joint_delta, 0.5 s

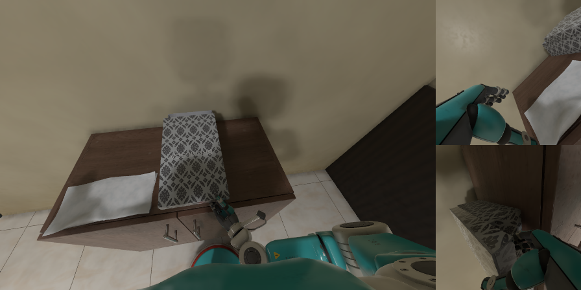R joints 18 40 -92 108 -77 -60 -84, 248 -27 88, 75 49 44, 49 3 -87, 56, tips 10 -2 82, 14 64 83, 2 64 83, -9 64 80, -18 64 70. L joints 133 133 -123 84 125 -54 -64, 209 434 153, 43 -21 -88, -90 0 -44, 63, tips 10 7 81, 14 -69 82, 2 -70 83, -8 -70 80, -18 -68 68. Torso joints 412. Head -9 52. Camera 106 -9 496, 61 -9 -78, -15 -99 0

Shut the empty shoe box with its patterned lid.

R478555446592441525470501t500500500m500500500r500500500l499500500 L500499500499500500500500t500500500i500499500m500500500r500500500l499499500 E501500
